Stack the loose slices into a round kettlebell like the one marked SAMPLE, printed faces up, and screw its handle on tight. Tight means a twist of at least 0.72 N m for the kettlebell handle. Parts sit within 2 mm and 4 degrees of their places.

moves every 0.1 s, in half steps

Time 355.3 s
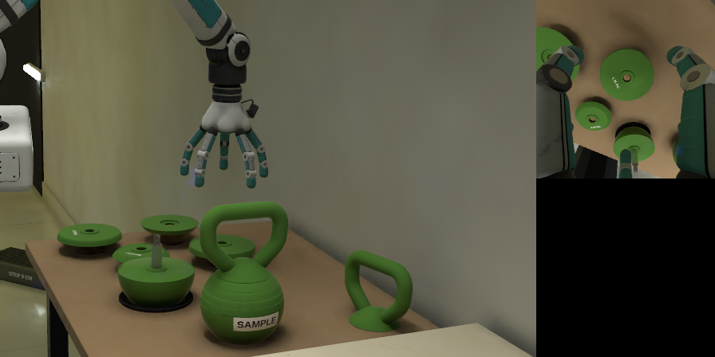C514 R482608693500600500506500400154t500415647i580474647m550569647r450569647l420474647e428481633

R498576490t500499500i500500499m500499500r500499500l500500499
R498580490t500502501i495501501m497496501r503496501l505501501
R498576492t500511502i483505502m490486502r510486502l517505502
R499568494t500499499i503499499m502503499r498503499l497499499
R498550495m504506498r496506498
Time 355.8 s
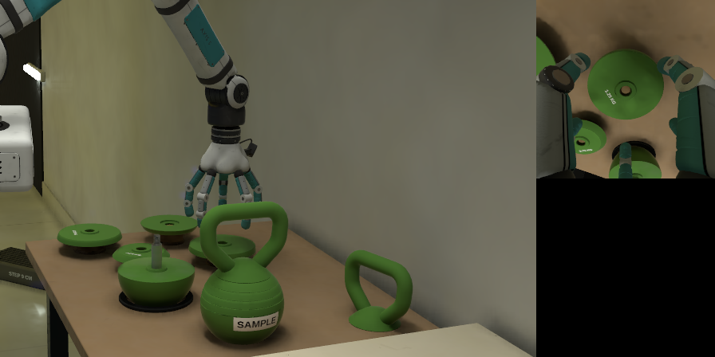C514 R482629692500600500506500400138t500421648i571477649m544561649r456561649l429477649e434491639

R498528496
R498510496t500497499
R498502496
hold
hold
R499508498
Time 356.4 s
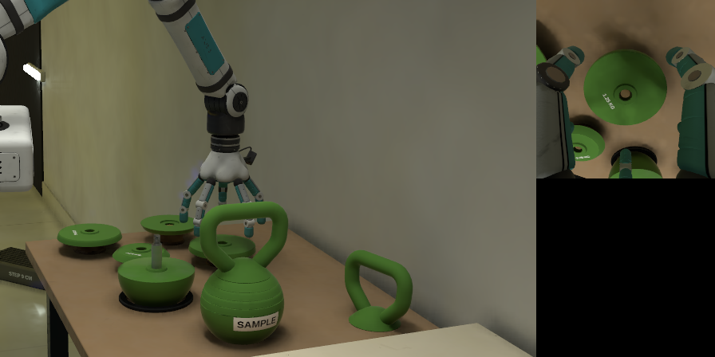C514 R482631692500600500506500400153t500415647i580474647m549568647r451568647l420474647e435494640

R499520498
R499536498
R497546499
R497548499
R499540498
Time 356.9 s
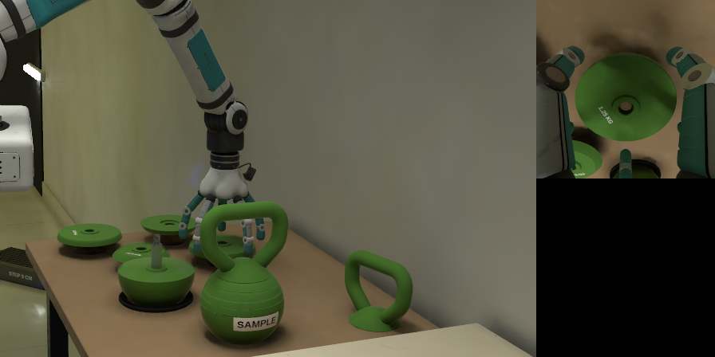C514 R482641692500600500506500400153t500415647i580474647m549568647r451568647l420474647e438501643

R499526498
R499514498t500503500i498501500m499499500r501499500l502501500
R498506496t500507500i495502500m497496500r503496500l505502500
R498502496t500510500i492503500m495493500r505493500l508503500
R499500498t500511500i491503500m494492500r506492500l509503500
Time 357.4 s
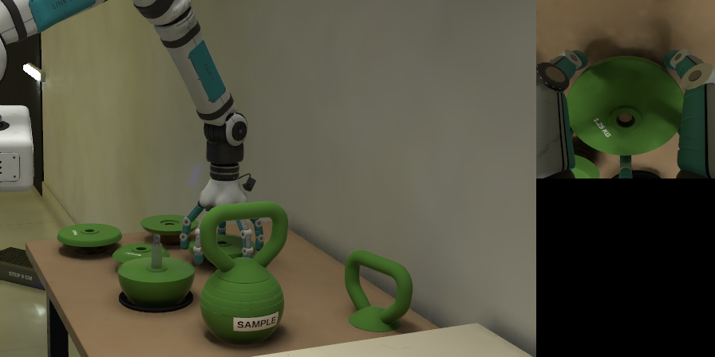C514 R482646692500600500506500400142t500422647i575476647m547564647r453564647l425476647e439504644

Rt500508500i490503500m494491500r506491500l510503500
Rt500499501i495501501m497496501r503496501l505501501
R498498496t500508502i482505502m489485502r511485502l518505502
Rt500518503i469509501m481474501r519474501l530510501
Rt500522501i465511499m479472499r520472499l534511499
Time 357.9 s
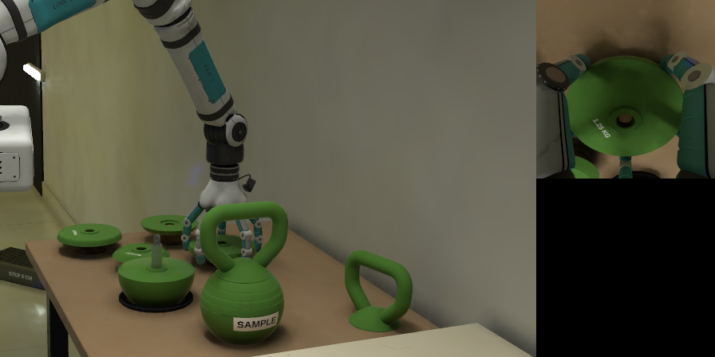C514 R482646692500600500506500400132t500425647i571477647m544559647r457559647l430477647e439504644

Rm480473499r520473499
hold
R497494499t500521501
R497486499r519473499
R497470497
R496450491500500500500
R486430469
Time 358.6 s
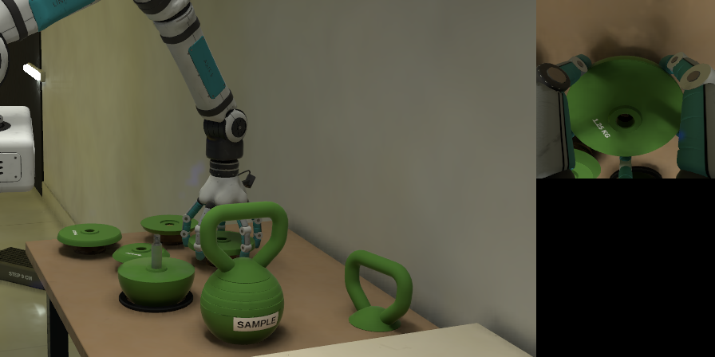C514 R482642691500600500506500400132t500425648i570477647m543559647r457559647l430477647e438501643

R472418444
R461418425
R456426413
R453434407
R454436409
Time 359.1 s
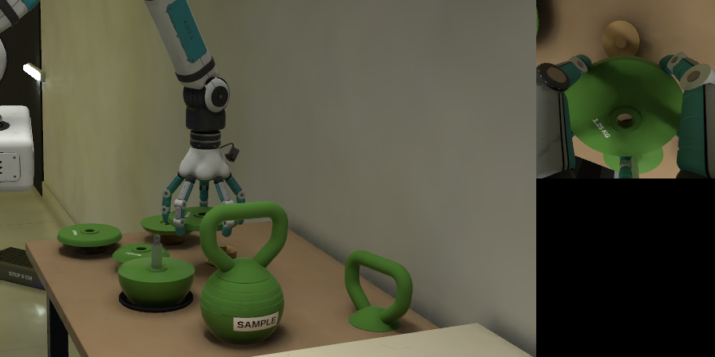C514 R472625672500600501506500400132t500425648i570477647m543559647r457559647l430477647e430479629

R450446406
R450460400
R450478400
R453490407i466509499l534510499
R459498424
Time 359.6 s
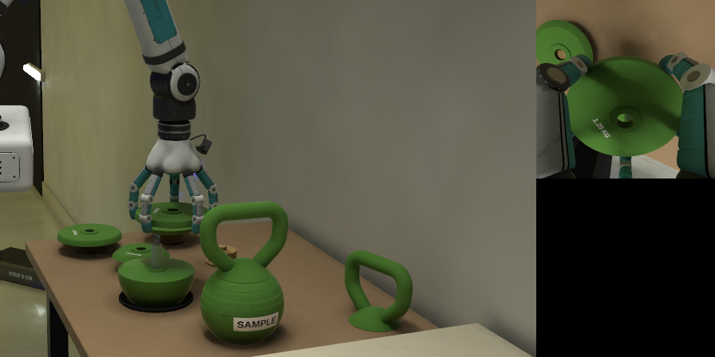C514 R459618646500600501506501400132t500425648i570477647m543559647r457559647l430477647e421466615

R469500442
R480498461
R489496476
R494494487
hold
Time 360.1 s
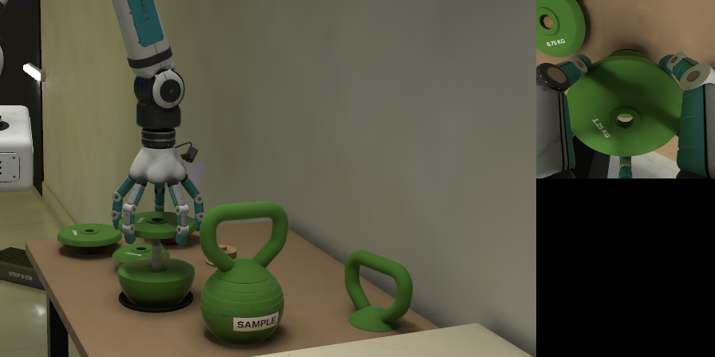C514 R454619637500600500506500400132t500425648i570477647m543559647r457559647l430477647e420464611

hold
hold
R498494496
R498498495
R498506495
R500512496
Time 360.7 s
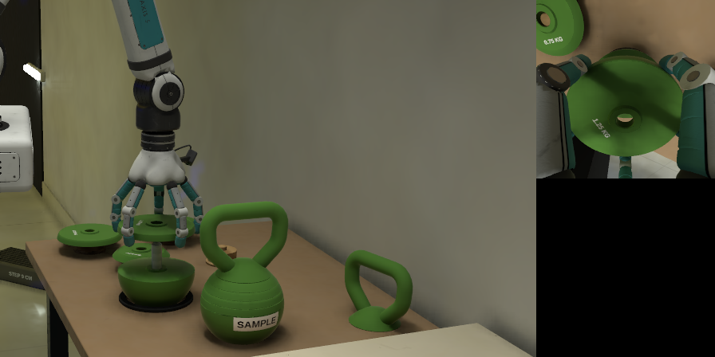C514 R454621637500600500506500400132t500425648i570477647m543559647r457559647l430477647e422465612

R500516496
R498522496
R497530499
R497536499
R499536498t500521501i465508499m481473499r518472499
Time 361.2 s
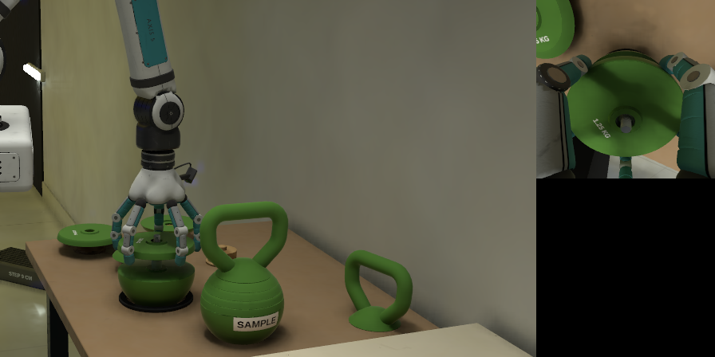C514 R454630636500600500505500400131t500425648i570477647m543559647r457559647l430477647e428471617

R499534498
R499522498
R497518499t500515502i474506501m485479501r514479501l526507501
R497508499t500505501i491502501m495493501r505493501l509502501
R497502499t500499500i501500500m500500501r500500501l499500500
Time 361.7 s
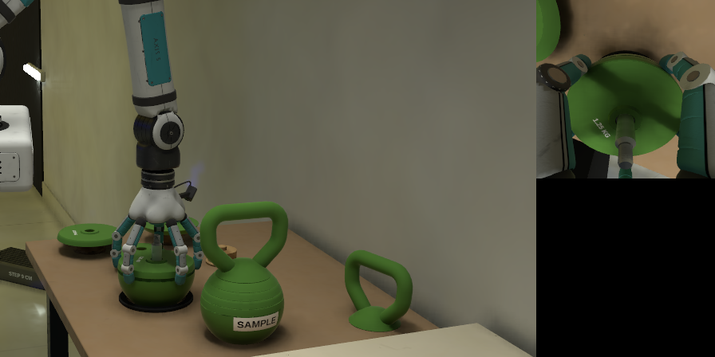C514 R454637636500600499505499400133t500424648i571477647m544559647r457559647l430476647e434476621

R497504499m500501500r500501500
Rt500499500
R497500499i500499500m500499500r500499500l500500501
Rt500497500i502499501m501501501r499501501l498499501
Rt500494499i506497500m504504500r496505500l494498500
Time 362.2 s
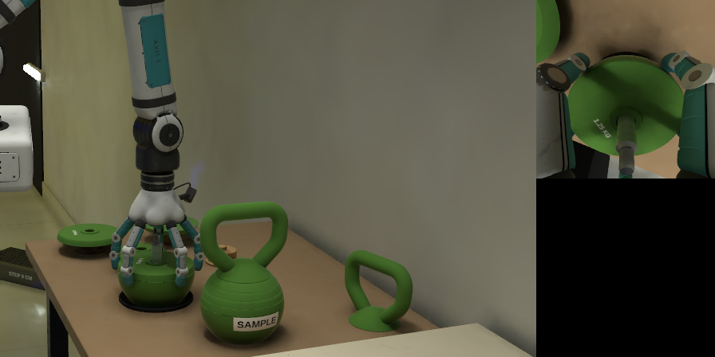C514 R454638636500600500505500400139t500422648i573476647m546563647r455562647l427476647e434477622

Rt500494499i507497500m505506500r495507500l494498499
Ri504499499m503504499r497504499
hold
R498496496
R498488496
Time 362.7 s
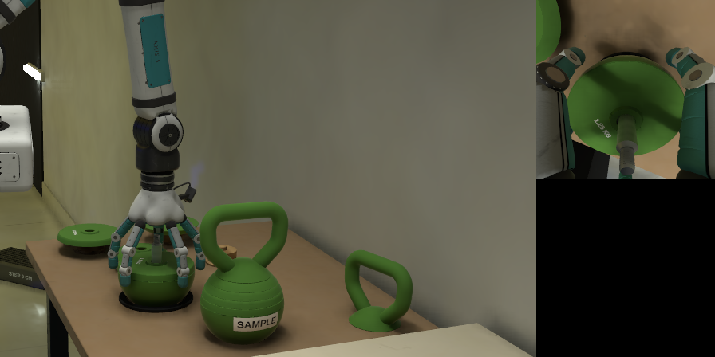C514 R454638636500600500506500400151t500416647i579474646m550567646r451567647l421474647e434477621

R497476499t500501500i499500500m499499500r501499500
R494452507
R486432517
R477422532
R467424548500498500500
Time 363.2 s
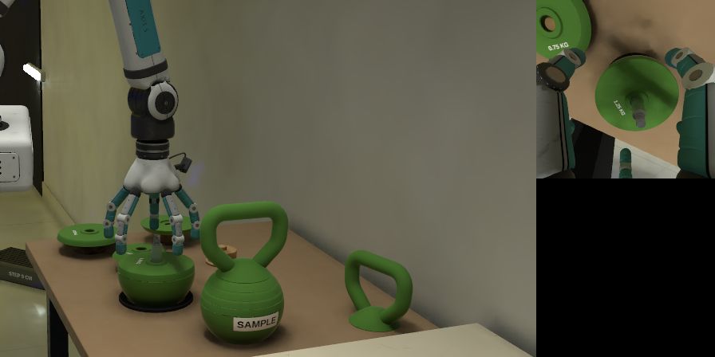C514 R451623642500600500506500400149t500417647i578474646m549566647r452566647l421474647e423467617

R457440568500496500500
R447460581501496502500
R441480593501496502500
R439494596501496502500
R438500599501494502500
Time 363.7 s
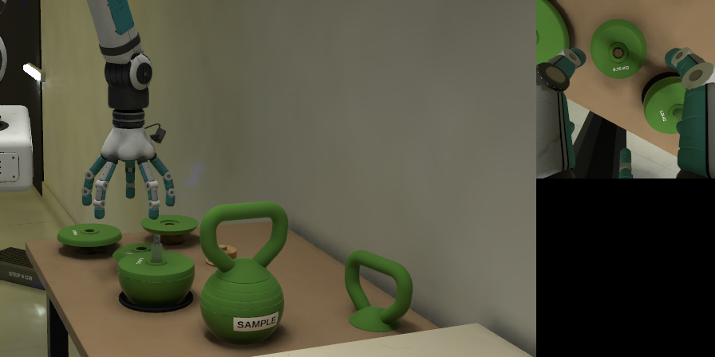C514 R436616666500600500510500400149t500417647i578474646m549566647r452566647l421474647e410464622

R438500599
R436504600500496500500
R435512598502496499500
R438526595503496501500
R443540588503496501500
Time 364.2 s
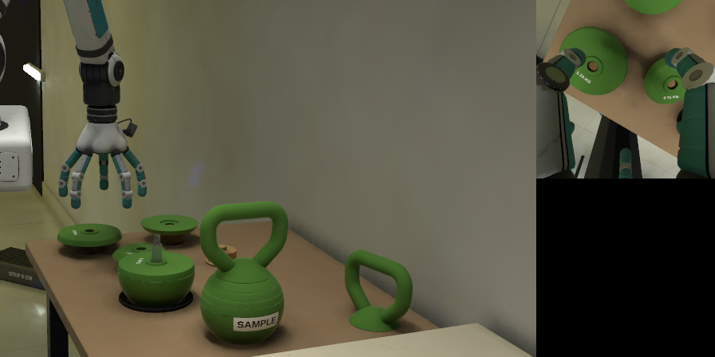C514 R419620692500600500513499401149t500417647i578474646m549566647r452566647l421474647e402471637

R450554578501496502500
R458556566501496502500
R471544546
R481526526
R492510510
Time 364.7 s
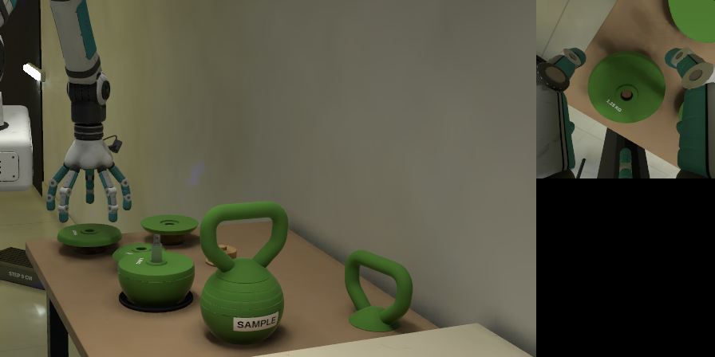C514 R411631706500600499515499401149t500417647i578474646m549566647r452566647l421474647e399483650

hold
hold
hold
R502510495
R503522492
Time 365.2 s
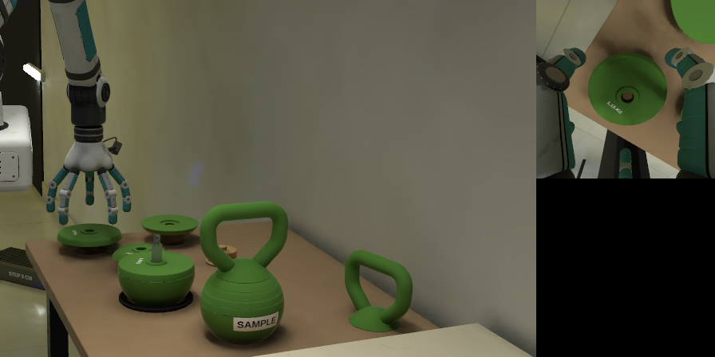C514 R411633706500600500516500401149t500417647i578474646m549566647r452566647l421474647e399484651

R503538492
R502548495502500499500
R500548496
R499540498
R499526498
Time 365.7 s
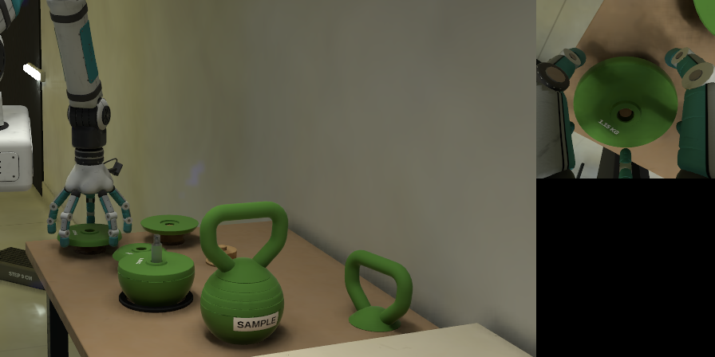C514 R411644705500600500516500401149t500417647i578474646m549566647r452566647l421474647e401491656

R498516496t500501500i498501500m499499500r501499500l502501500
R499506498t500505500i494502500m497496500r503496500l505502500
R499504498t500508500i491503500m495493500r505493500l508503500
Rt500510500i490503500m493491500r506492500l510503500
Rt500509500i490503500m493491500r507491500l510503500
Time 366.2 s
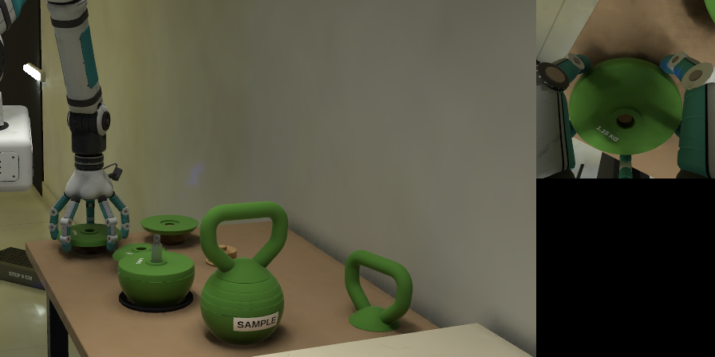C514 R411646705500600500516500401132t500426647i570477646m543559646r457560647l430477647e401493658

R499498498t500507500i499500500m499500500r500499500l505501500
R499498498t500499501i492503501m496494501r504494501l506502501
Rt500507502i480507501m488484501r512484501l518506501
Rt500516501i468510499m481473499r519474499l530509499
Rt500519501i467511499m480473499r520473499l531510499
Rt500519501m481474499
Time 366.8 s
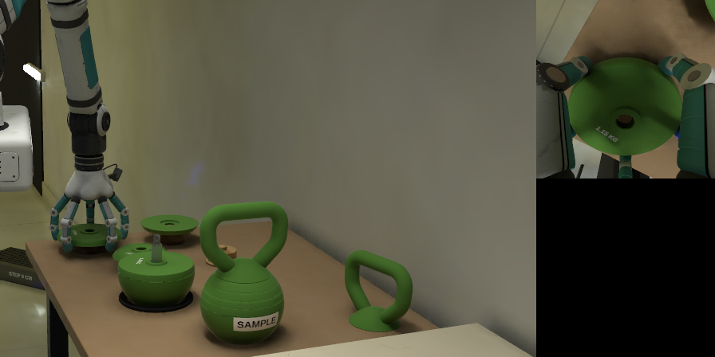C514 R411646705500600500516500401128t500427647i568477646m542557647r458557647l432478647e401494658

R499494498r519475499l531510499
R499488498
R501472497m482474499
R503456492
R514444474
R527434453
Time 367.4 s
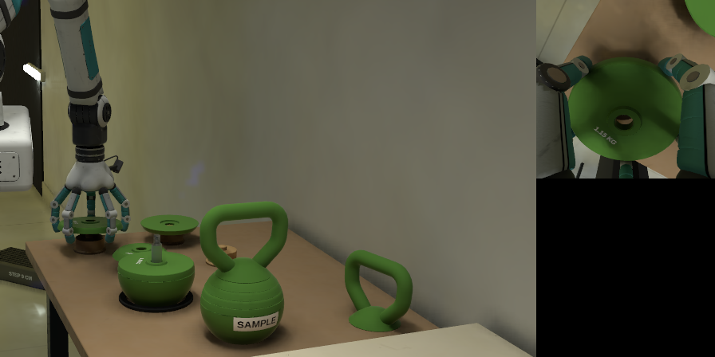C514 R413640703500600500516500401118t500427648i568479647m537552647r463553647l432478647e401488654

R542436433i468509497m487481498r512481498l532510498
R549446420m491486499r508485499l531508498
R553454410t500518500i468507498m493488500r505487500l532508498
R555454409t500515501i470505499m497492501r502491501l530505499
R555454409t500510500i475502499m501496501r499496501l524503500
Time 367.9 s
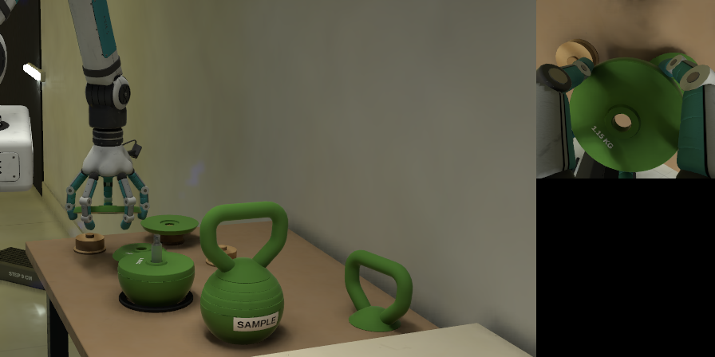C514 R426628682500600501515501401108t500428648i567480647m533547647r467547647l432479647e408474638

R554454411t500506501i481499500m504500501r496500501l519500501
R553454410t500503500i485497500m506504500r493503500l514498500
R555456409t500502500i487497500m506505500r493504500l513498501
R556466406t500508501i479499500m500499500r499498500l522501500
R555478409t500516501i470502499m491488500r510487500l531504499
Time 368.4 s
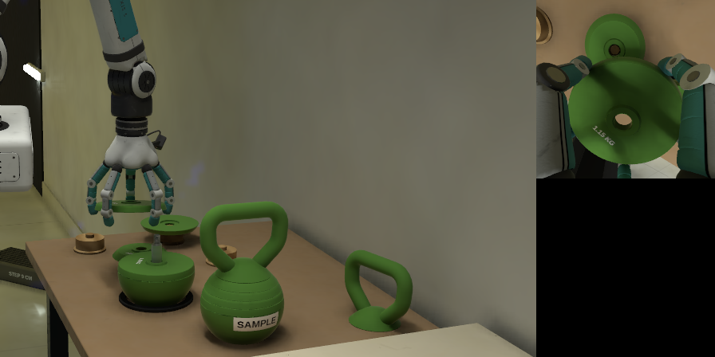C514 R441618658500600501516501401120t500426647i568478647m540551648r459551647l431478647e413465621

R552488412t500520501i466504498m487483499r514483499l535505498
R548494418i465503497l536505497
R540500433i466503497m490487499l534503497
R530500451t500520500i466502497r510488499
R520500467m490489500r510488500l534502498
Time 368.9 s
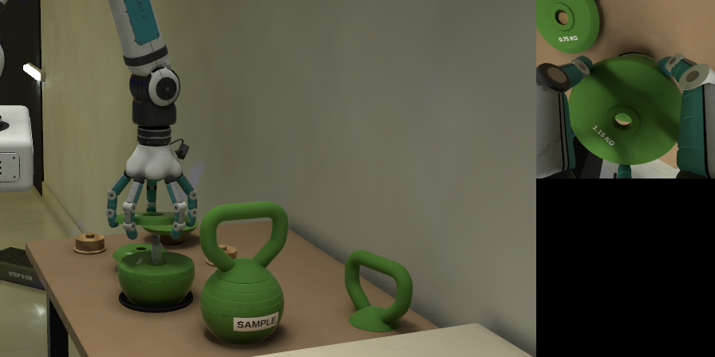C514 R453619639500600501515501401113t500427647i567477647m537547647r463548647l432477647e419464612

R510496478
R504494489t500517501i468501498m492492500r508491501l532501498
Rt500515501i470500498m493494500r507493500l530500498
Rt500514501i471499498m494495500r506494500l529499498
Rt500516501i472499499m494496501l529499499
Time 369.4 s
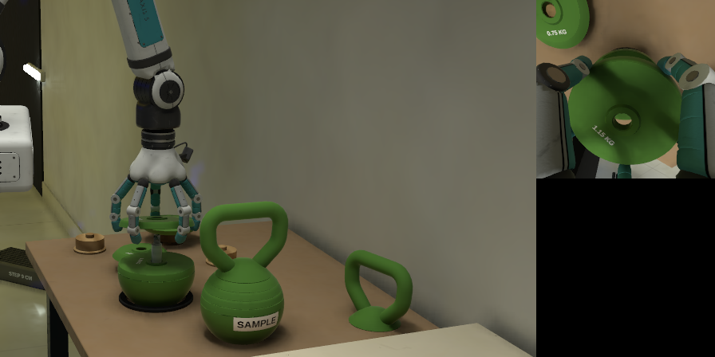C514 R454619636500600500516500401114t500426647i567477647m537548647r462548647l431477647e421464611

R497492499t500517501r506495501
R491486509l528499499
R480482524t500519501i469500498m492493500r508493500l531500498
R467478548504500500500t500521501i464502497m490490500r510489500l535501498
R455478569507500501500t500522500m490489499r511489499l535501497
